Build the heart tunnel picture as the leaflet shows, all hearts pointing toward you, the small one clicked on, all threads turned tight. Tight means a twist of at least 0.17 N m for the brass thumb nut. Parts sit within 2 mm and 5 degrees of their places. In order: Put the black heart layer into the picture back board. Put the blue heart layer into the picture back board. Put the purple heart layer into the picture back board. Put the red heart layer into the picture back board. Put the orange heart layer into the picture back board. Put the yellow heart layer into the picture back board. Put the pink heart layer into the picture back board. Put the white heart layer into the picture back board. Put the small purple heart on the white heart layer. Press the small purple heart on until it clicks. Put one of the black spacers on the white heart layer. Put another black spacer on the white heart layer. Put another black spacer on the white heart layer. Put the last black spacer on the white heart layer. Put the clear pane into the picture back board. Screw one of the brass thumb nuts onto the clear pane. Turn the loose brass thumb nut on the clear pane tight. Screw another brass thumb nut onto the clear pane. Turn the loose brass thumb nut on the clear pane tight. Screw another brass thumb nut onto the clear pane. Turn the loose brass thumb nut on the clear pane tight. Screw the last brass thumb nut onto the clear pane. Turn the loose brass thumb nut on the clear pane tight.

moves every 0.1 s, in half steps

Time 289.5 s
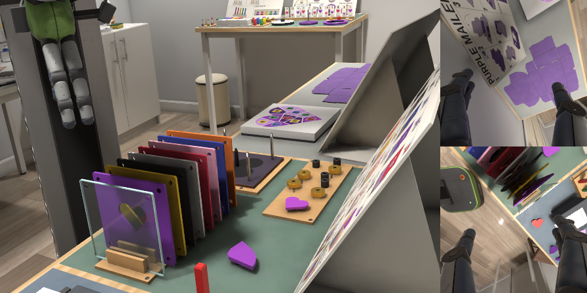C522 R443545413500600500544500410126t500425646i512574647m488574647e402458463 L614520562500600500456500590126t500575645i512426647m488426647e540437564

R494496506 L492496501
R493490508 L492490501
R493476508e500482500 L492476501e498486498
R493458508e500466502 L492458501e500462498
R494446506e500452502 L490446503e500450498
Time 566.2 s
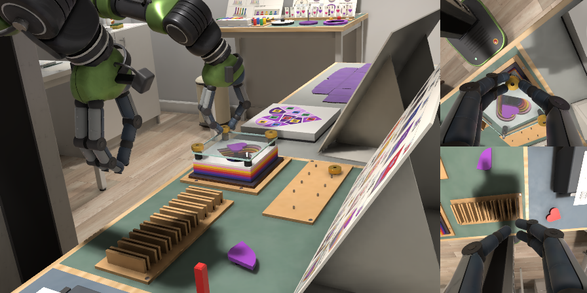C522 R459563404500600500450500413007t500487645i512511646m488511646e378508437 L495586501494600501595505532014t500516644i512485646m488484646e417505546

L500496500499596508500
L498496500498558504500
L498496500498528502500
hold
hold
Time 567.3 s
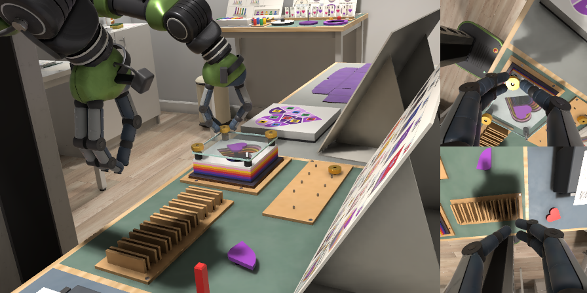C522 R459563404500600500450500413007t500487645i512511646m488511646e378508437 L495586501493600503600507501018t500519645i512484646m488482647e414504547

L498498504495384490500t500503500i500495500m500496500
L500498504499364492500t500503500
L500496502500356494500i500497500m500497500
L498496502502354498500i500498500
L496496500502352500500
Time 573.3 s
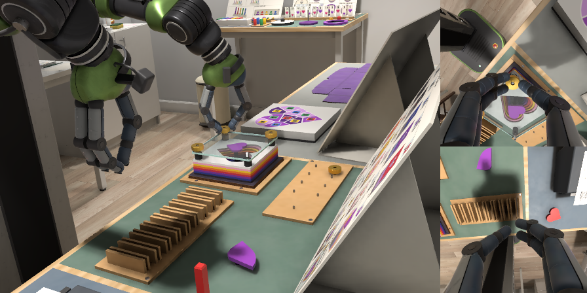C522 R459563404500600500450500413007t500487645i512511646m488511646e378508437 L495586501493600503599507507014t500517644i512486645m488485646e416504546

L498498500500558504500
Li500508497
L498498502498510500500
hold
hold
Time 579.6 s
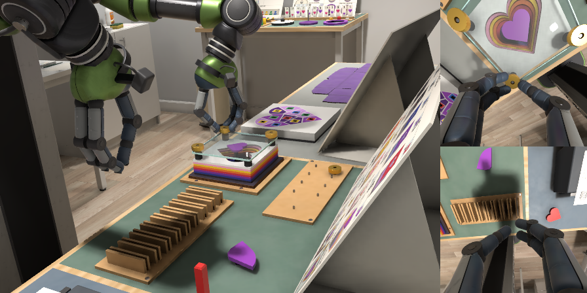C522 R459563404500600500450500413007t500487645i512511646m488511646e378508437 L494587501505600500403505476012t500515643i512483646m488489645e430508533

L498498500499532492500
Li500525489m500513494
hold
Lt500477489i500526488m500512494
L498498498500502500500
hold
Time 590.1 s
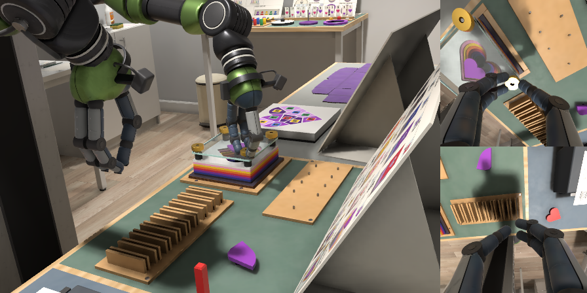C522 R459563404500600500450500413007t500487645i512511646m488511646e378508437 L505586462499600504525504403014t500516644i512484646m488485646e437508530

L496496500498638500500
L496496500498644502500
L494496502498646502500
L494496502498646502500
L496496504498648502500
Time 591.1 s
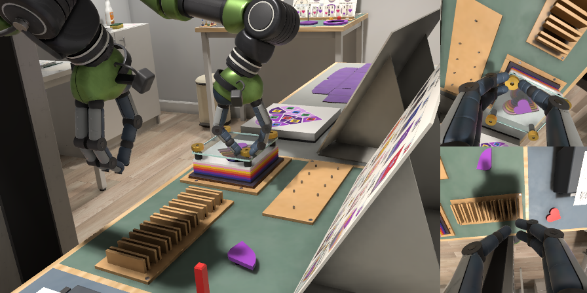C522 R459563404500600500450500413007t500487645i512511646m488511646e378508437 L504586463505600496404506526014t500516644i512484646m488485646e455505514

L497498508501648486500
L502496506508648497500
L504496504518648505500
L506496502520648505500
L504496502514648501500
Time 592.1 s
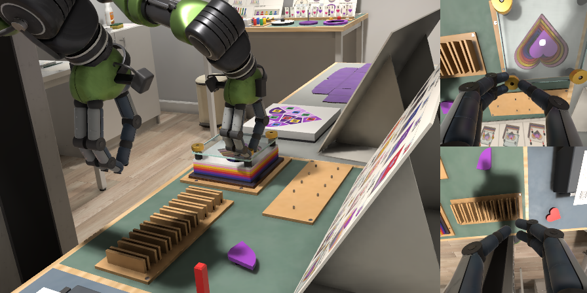C522 R459563404500600500450500413007t500487645i512511646m488511646e378508437 L506586463497600498574503567014t500516644i512484646m488485646e445507519

L502498498500648496500
L500496498498642496500
L498498498498636498500
L498498498498622498500
L498498500498604496500
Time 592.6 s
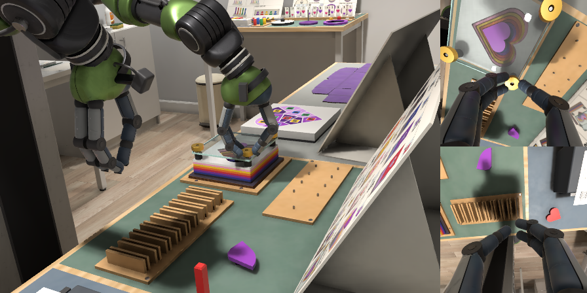C522 R459563404500600500450500413007t500487645i512511646m488511646e378508437 L506586462496600502596504473014t500516644i512484646m488485646e437508530

L498498500496576496500
L500498500496544498500
hold
L500498502498506500500
hold
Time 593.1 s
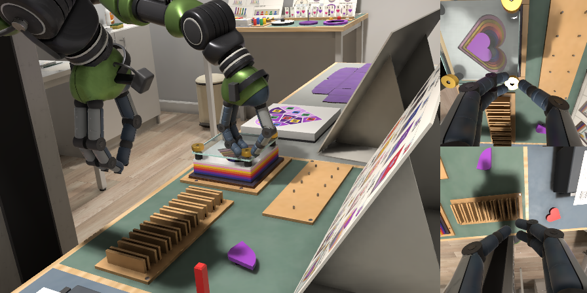C522 R459563404500600500450500413007t500487645i512511646m488511646e378508437 L506586462498600501581502442014t500516644i512484646m488485646e435508532

hold
L498498502500496500500t500489496i500509497m500509496
L498498502500490500500t500496499i500503499m500504499
L498498502500474500500t500501500i500499500m500499500
L498496502500454500500t500502500i500498500m500498500
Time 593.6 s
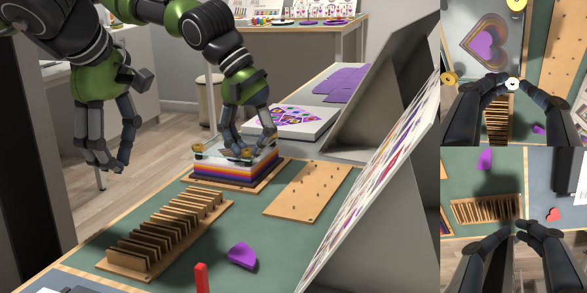C522 R459563404500600500450500413007t500487645i512511646m488511646e378508437 L506586462498600501586502449017t500518645i512483646m488483646e435508532

L498496502500424500500t500503500i500497500m500497500
L500496504500398500500t500503500i500496500m500496500
L502496504500376500500
L502496502500364498500t500502499
L500496502500356498500i500498500m500498500
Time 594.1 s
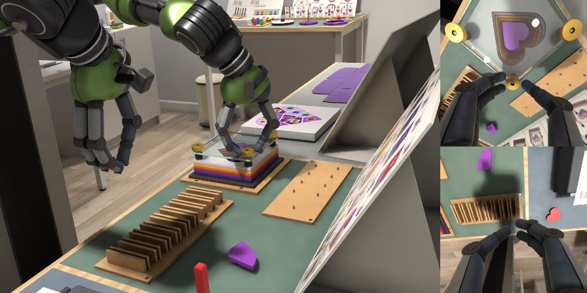C522 R459563404500600500450500413007t500487645i512511646m488511646e378508437 L506585463497600499597503525025t500522645i512479646m488479647e439508527

L498496502502354498500t500502500m500498500
L498496504502352500500
L496496504502352502500t500501501
L496498504502352502500t500501501i500499501m500499500
L496498502500354502500
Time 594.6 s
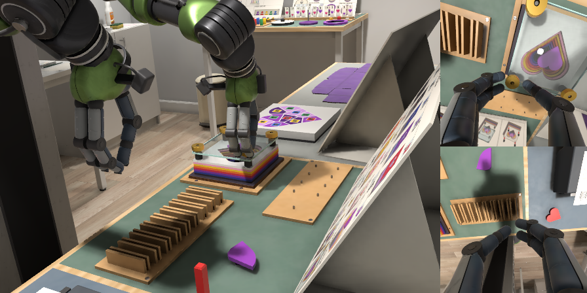C522 R459563404500600500450500413007t500487645i512511646m488511646e378508437 L505585463500600497524503597029t500524645i512477647m488477647e449506515

L494498504494354502500
L492498503486354497500
L492498503484354497500
L494498502488354499500
L496498500495354508500
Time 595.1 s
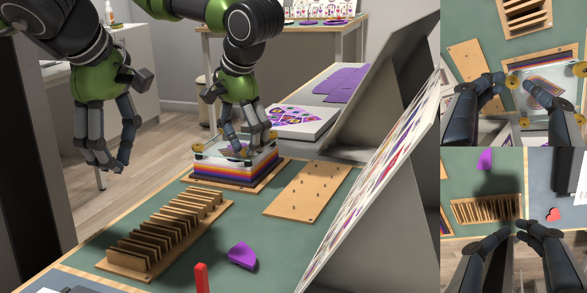C522 R459563404500600500450500413007t500487645i512511646m488511646e378508437 L505585463508599493427511568030t500524646i512477647m488477647e453505514

L498498498505352516500
L500498496507354518500
L500498498503354514500
L498498498500354506500
L498498500498352502500
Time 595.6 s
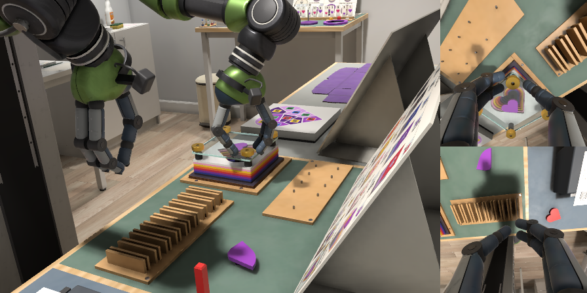C522 R459563404500600500450500413007t500487645i512511646m488511646e378508437 L505585462502600501405503469030t500524646i512477647m488477647e455505517

L498498500498352500500
L500500500498354500500
L500500498498354500500
L502502498498354500500
L502502500498358498500
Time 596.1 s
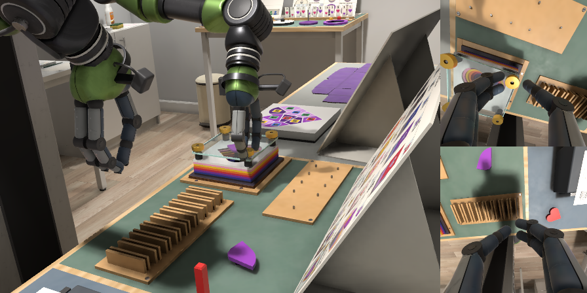C522 R459563404500600500450500413007t500487645i512511646m488511646e378508437 L505585462499600503481503402030t500524646i512477647m488477647e443508526

L502502502498364498500
L500500502498378496500
L500500502498396496500
L500500502498424496500
L500498500498456496500
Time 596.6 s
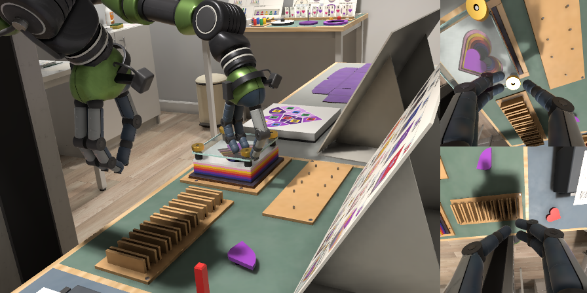C522 R459563404500600500450500413007t500487645i512511646m488511646e378508437 L505586462498600501555502417030t500524646i512477647m488477647e435508532

hold
hold
hold
hold
L500500502t500496500i500504500m500503500
L500500502500504500500t500488500i500512500m500512500
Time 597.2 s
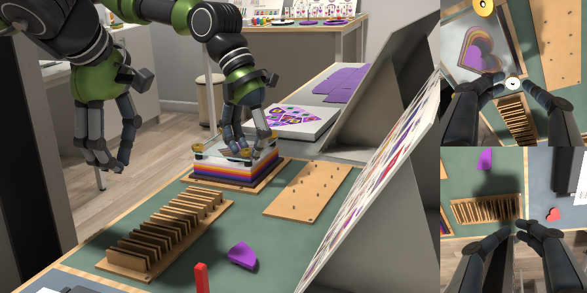C522 R459563404500600500450500413007t500487645i512511646m488511646e378508437 L505586462499600501559502419026t500522646i512479647m488479647e434508533

L500498502500524500500t500497499i500503499m500502499
L500498502502548500500t500492497i500507498m500506498
L498498500502580500500t500487494i500509496m500509496
L496498500500604500500t500485494i500511496m500511497
L496498500500626500500
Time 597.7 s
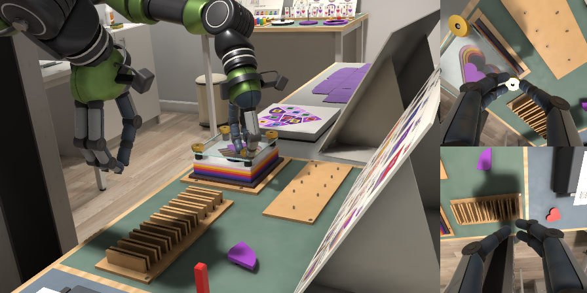C522 R459563404500600500450500413007t500487645i512511646m488511646e378508437 L505586462500600503516503401015t500517644i512486646m488485646e436508531

L496496500498638502500t500485494i500509497m500510497
L494496502498644502500
L494496502498646502500
L496498504500648502500
L496498504500648502500
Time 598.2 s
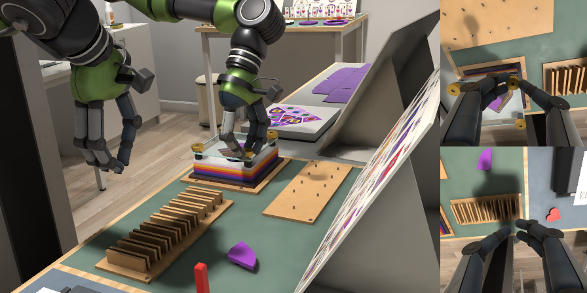C522 R459563404500600500450500413007t500487645i512511646m488511646e378508437 L505586462503600501423503437014t500517644i512486646m488485646e448507523

L496496506502648502500
L496496506502646502500
L497496508500646496500
L495498508497646488500
L495498508495646486500
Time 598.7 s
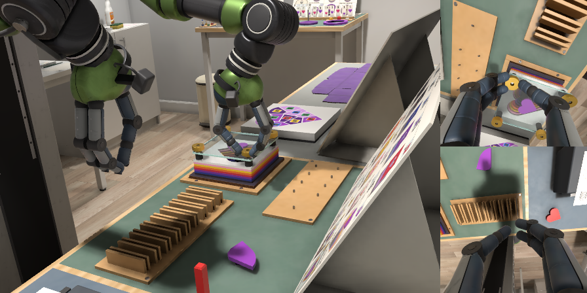C522 R459563404500600500450500413007t500487645i512511646m488511646e378508437 L505586463507600496408508537014t500516644i512485646m488484646e456504514

L497498508499646488500t500487495i500511496m500511496
L500498506506646498500
L502498502516646507500
L504498500518646507500
L504496500514646503500
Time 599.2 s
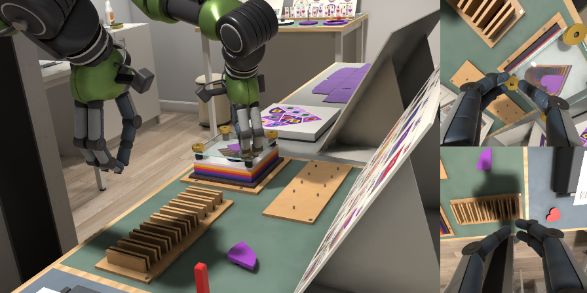C522 R459563404500600500450500413007t500487645i512511646m488511646e378508437 L505586463500600496487504599014t500516644i512485646m488484646e454504511

L502496500506646500500
L502498500502648498500
L502498500500648498500
L502498500500648498500
L500498498500646498500
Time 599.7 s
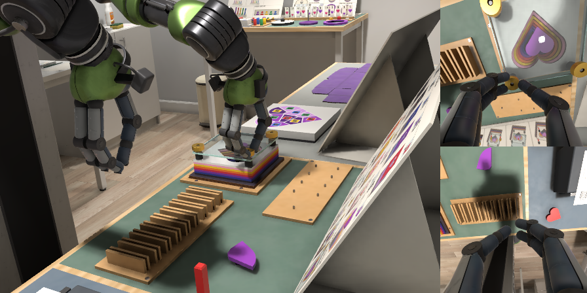C522 R459563404500600500450500413007t500487645i512511646m488511646e378508437 L506586463497600499581503559014t500516644i512485646m488484646e445507519

L500498498500646498500
L498498498498642498500
L498498498498636498500
L496498498496622498500
L496498500496604498500
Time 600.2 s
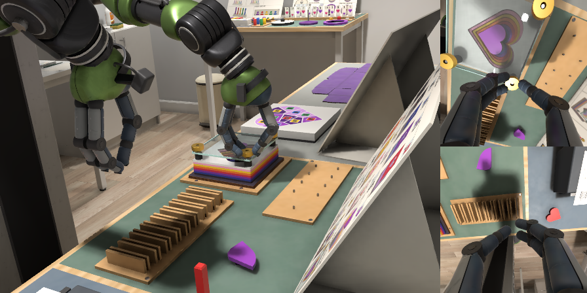C522 R459563404500600500450500413007t500487645i512511646m488511646e378508437 L506586463497600502594503465014t500516645i512485646m488484646e437508530

L498500500496576498500
L498498500496544498500
hold
hold
hold
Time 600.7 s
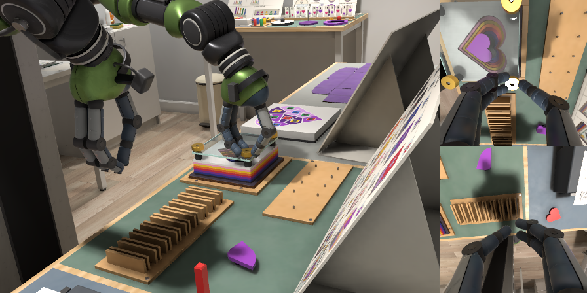C522 R459563404500600500450500413007t500487645i512511646m488511646e378508437 L506586463499600502581502442014t500516645i512485646m488484646e435508533

hold
L498498502500496502500t500493498i500506498m500507498
L498498502500490502500t500499500i500501500m500501500
L500498502500474500500t500501500i500499500m500499500
L500498502500454500500t500502500i500497500m500497500
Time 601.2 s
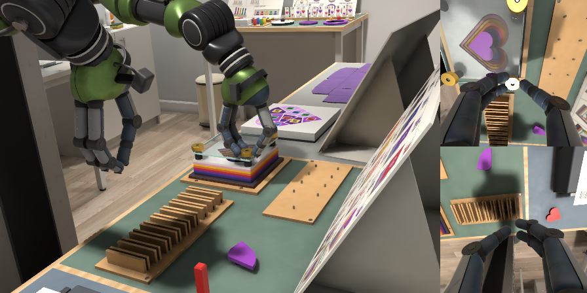C522 R459563404500600500450500413007t500487645i512511646m488511646e378508437 L506586463498600501586502449018t500518645i512484646m488483646e435508532

L500498502500424500500t500503500i500496500m500496500
L500496502500398500500t500504500i500494500m500495500
L502496502500376498500t500505500i500495500
L502496502500364498500t500503500i500496500
L500496504500356498500
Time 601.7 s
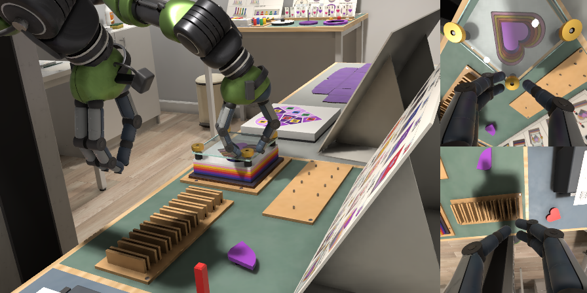C522 R459563404500600500450500413007t500487645i512511646m488511646e378508437 L506586463497600499597503526029t500524645i512478646m488478646e439508527

L498496504500354498500
L498496504502352500500
L496496502502352502500
L496496502502354502500
L496498502502354502500
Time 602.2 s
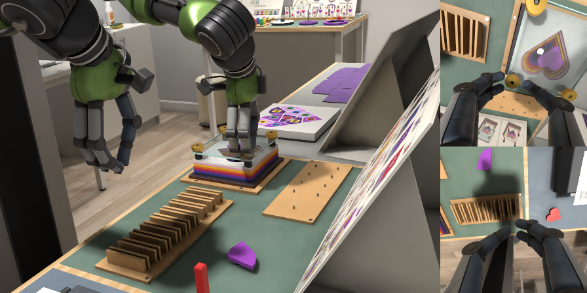C522 R459563404500600500450500413007t500487645i512511646m488511646e378508437 L506585463501600497524503597030t500524645i512477646m488477646e449506515

L494498504496354500500
L492498503486354497500
L492498503484354497500
L494498504486354499500
L496498500495352508500
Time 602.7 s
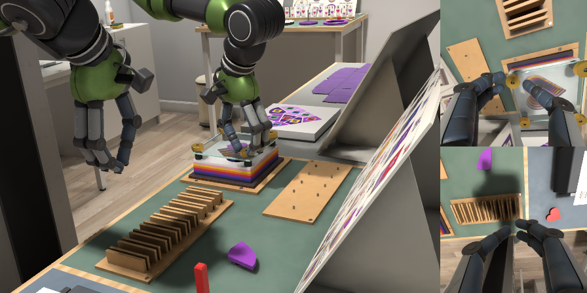C522 R459563404500600500450500413007t500487645i512511646m488511646e378508437 L505585463508599493428511568030t500524645i512477646m488477646e453505513

L498498498505352516500
L500498496507352518500
L500498496503354512500
L498498498500354506500
L498498500498354502500
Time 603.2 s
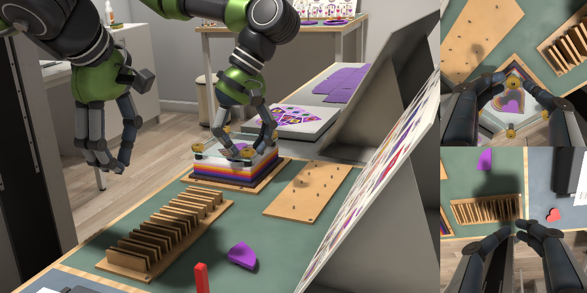C522 R459563404500600500450500413007t500487645i512511646m488511646e378508437 L505585462503600501405503469030t500524645i512477646m488477646e455505517

L498498502498354502500
L500500500498354500500
L500500500498354500500
L502502498498352498500
L502502500498356498500
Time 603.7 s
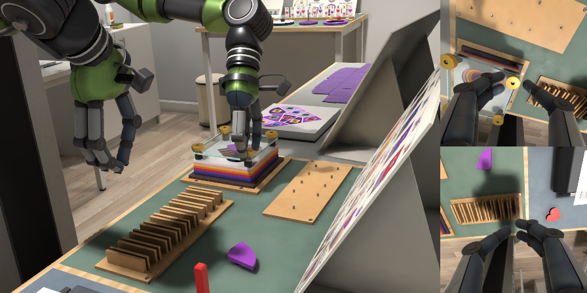C522 R459563404500600500450500413007t500487645i512511646m488511646e378508437 L505586462499600503481503402030t500524645i512477646m488477646e443508526

L502502502498364496500
L502500502498378496500
L500500502498398496500
L500498500498424496500
L500498500498456496500
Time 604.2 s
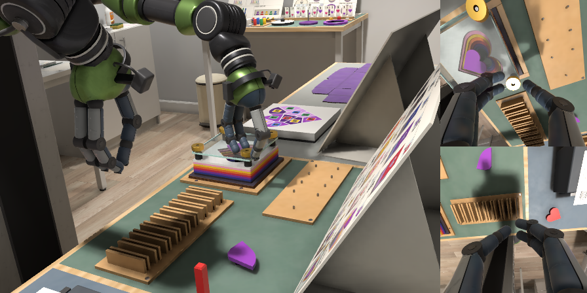C522 R459563404500600500450500413007t500487645i512511646m488511646e378508437 L506586462498600502555502417030t500524645i512477646m488477646e435508532

hold
hold
hold
hold
Lt500493500i500507500m500507500
L498500502502504500500t500488500i500512500m500512500
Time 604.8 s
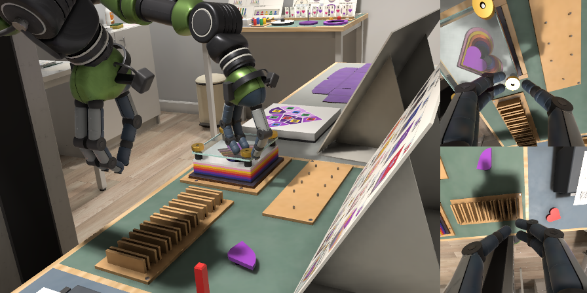C522 R459563404500600500450500413007t500487645i512511646m488511646e378508437 L506586462499600501559502419023t500520645i512480647m488480647e434508533

L498500500502524502500t500498500i500501500m500501500
L498500500502550502500t500495497i500504498m500504498
L496500500500580502500t500489494i500507496m500508496
L496498500498604500500t500484493i500511496m500511496
L496496500498624500500t500486494i500508497
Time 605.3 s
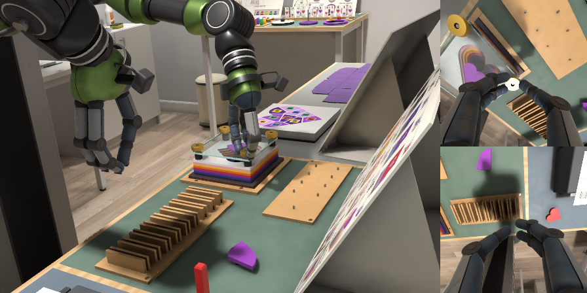C522 R459563404500600500450500413007t500487645i512511646m488511646e378508437 L505586462500600503516503401015t500517644i512486645m488484646e437508531

L496496500498638500500t500486495
L496496502498644502500
L496496502498648502500
L496496504500648502500
L496496504500648502500
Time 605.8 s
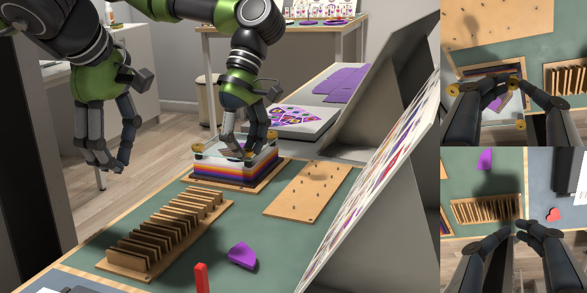C522 R459563404500600500450500413007t500487645i512511646m488511646e378508437 L505586462503600501423503437015t500516644i512485645m488484646e448507522

L496496506502646502500
L496496506502646502500
L496496506500646496500
L495496508497646488500t500488495i500509497m500510496
L495498508495646486500
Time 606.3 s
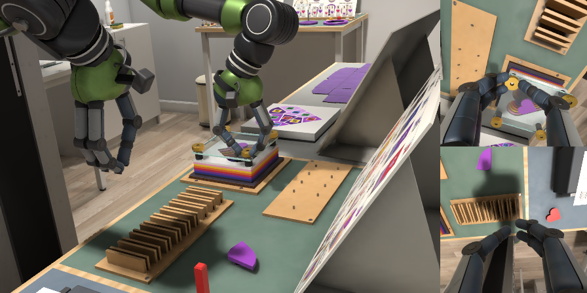C522 R459563404500600500450500413007t500487645i512511646m488511646e378508437 L505586463507600496407508537014t500516644i512484645m488484646e456504514

L498498506499646490500
L500496504506646498500
L502496502516646505500t500489496i500511496m500511496
L504496500518646507500
L504496500514648503500
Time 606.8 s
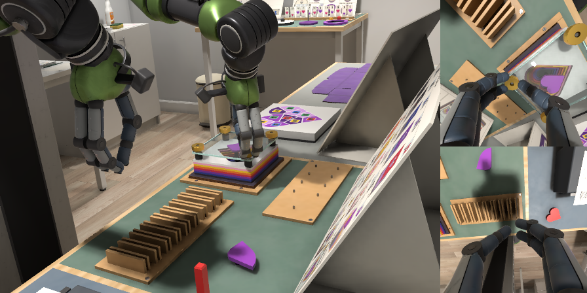C522 R459563404500600500450500413007t500487645i512511646m488511646e378508437 L505586463500600496487504599014t500516644i512485645m488484646e454504511

L502496500506648500500
L502496502502648498500
L502496502500646498500
L500498500500646498500
L500498500500646500500
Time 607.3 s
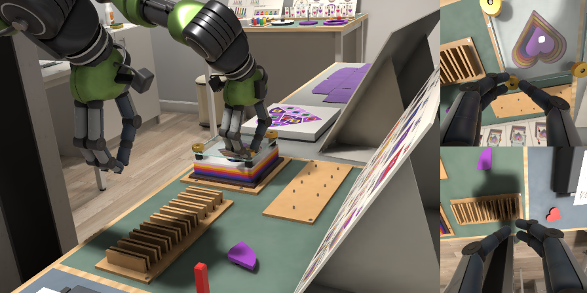C522 R459563404500600500450500413007t500487645i512511646m488511646e378508437 L506586463497600499581503559014t500516644i512485645m488484646e445507519

L498498498500646498500
L498498498498642498500
L498498500498636498500
L498498500496622498500
L498498500496604498500
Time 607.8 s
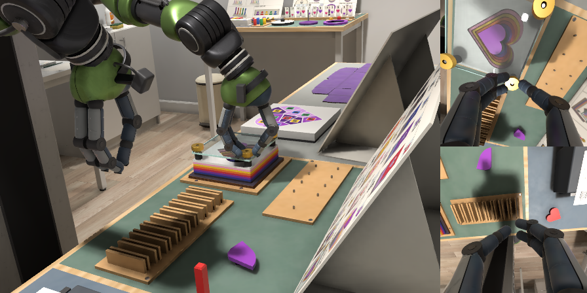C522 R459563404500600500450500413007t500487645i512511646m488511646e378508437 L506586463498600502594503465014t500516644i512485645m488484646e437508530

L498498500496576498500
L498498502496544500500
L498498502
hold
hold
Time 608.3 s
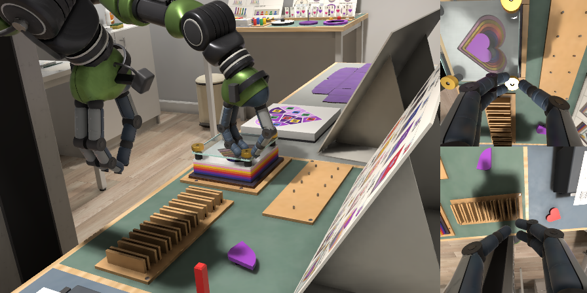C522 R459563404500600500450500413007t500487645i512511646m488511646e378508437 L506586462498600501581502442014t500516644i512485645m488484646e435508533

L498498502500500500500
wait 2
L498498502500496500500t500490496i500508497m500508497
L498498502500490500500t500496499i500503499m500503499
L498498502500474500500t500501500i500499500m500499500
L500496502500454500500t500502500i500498500m500498500
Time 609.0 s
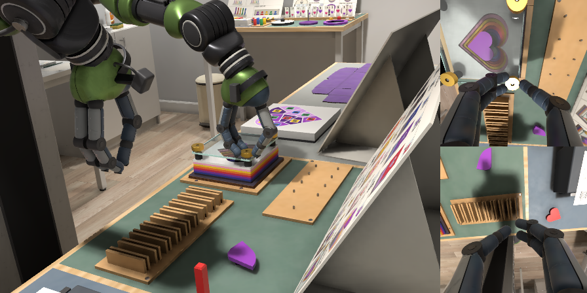C522 R459563404500600500450500413007t500487645i512511646m488511646e378508437 L506586463498600501586502449018t500518645i512484646m488483646e435508532

L500496502500424500500t500503500i500497500m500497500
L500496502500398500500t500503500i500496500m500497500
L500496502500376500500
L502496502500364498500m500498500
L502496504502356498500t500502500i500498500m500498500
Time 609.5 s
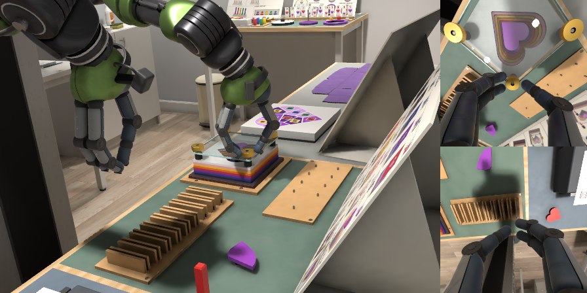C522 R459563404500600500450500413007t500487645i512511646m488511646e378508437 L506586463497600499597503526025t500522645i512480646m488479646e439508527

L500496504502354498500i500497501
L498496504502352498500
L496496502502352500500t500501501m500499501
L496496502502354502500
L494498502502354502500m500499500
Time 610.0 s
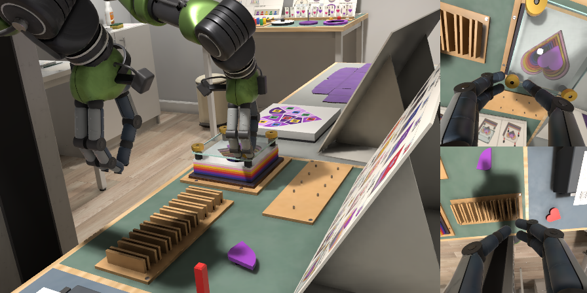C522 R459563404500600500450500413007t500487645i512511646m488511646e378508437 L506586463500600497524503597029t500524646i512478646m488477647e449506514

L494498504494354500500
L492498503486354497500
L492498503484354495500
L494498502488352499500
L496498500495352508500
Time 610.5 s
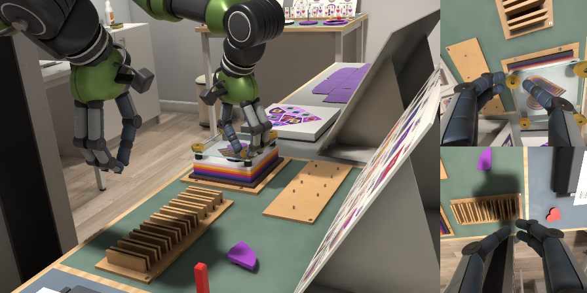C522 R459563404500600500450500413007t500487645i512511646m488511646e378508437 L505586463508599493427511568029t500524646i512478646m488477646e453505513

L498498498505352516500
L500498498505354518500
L500498496503354512500
L498498498502354506500
L498498500500354502500
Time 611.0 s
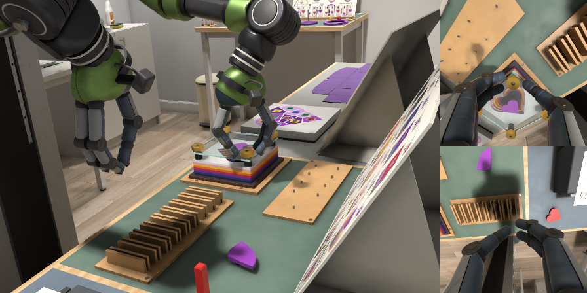C522 R459563404500600500450500413007t500487645i512511646m488511646e378508437 L505586462502600502405503469029t500524646i512478646m488477646e455505516

L498498500498354500500
L498500500498354500500
L500500500498352498500
L502502500498352498500
L502502500498358498500
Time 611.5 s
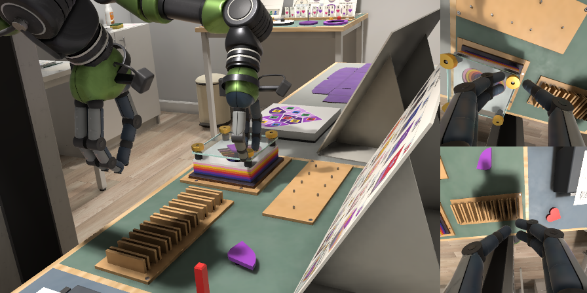C522 R459563404500600500450500413007t500487645i512511646m488511646e378508437 L505586462499600504482503402029t500524646i512478646m488477646e443508526

L502502502498364496500
L502500502498378496500
L502500502498396496500
L500498500498424496500
L500500500498456496500
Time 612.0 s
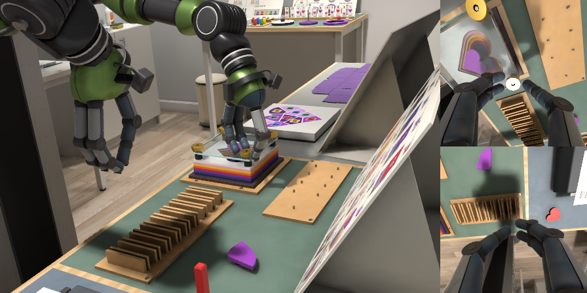C522 R459563404500600500450500413007t500487645i512511646m488511646e378508437 L506586463498600502556503417029t500524646i512478646m488477646e435508532

hold
hold
hold
hold
Lt500491499i500507500m500507500
L498498500500504500500t500488499i500511500m500511500
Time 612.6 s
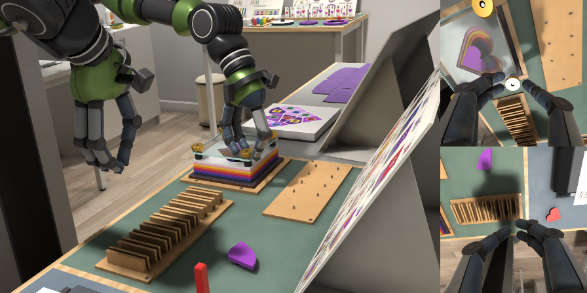C522 R459563404500600500450500413007t500487645i512511646m488511646e378508437 L506586463499600502560502420026t500522646i512479647m488478646e434508533

L498496500500524500500t500497500i500505500m500505500
L498496500502550500500t500497498i500501499m500501499
L496498500502582500500t500491495i500505497m500504497
L496498500500606500500t500484493i500509496m500509496
L496498500498624502500
